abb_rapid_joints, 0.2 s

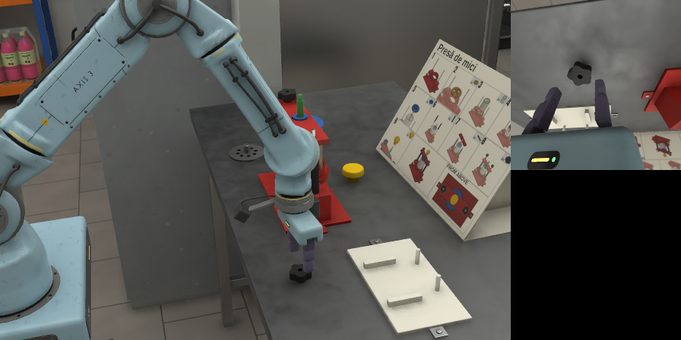R joints -10 44 -14 108 10 35 -33, 556 -1 49, 0 1 -100, -12 99 1, 55. Torso joints 529. Base. Camera 309 -951 736, 17 87 -47, 97 -22 -5
MoveAbsJ [-9.6,43.6,-13.7,108.0,10.5,35.5,-33.4], vmax, fine, tool0;
g_MoveTo 54.5;
Set_torso [529.3];
Set_base [0.0,0.0,0.0];

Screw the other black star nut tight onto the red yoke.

MoveAbsJ [-8.7,45.1,-12.9,108.0,11.4,33.6,-33.5], vmax, fine, tool0;
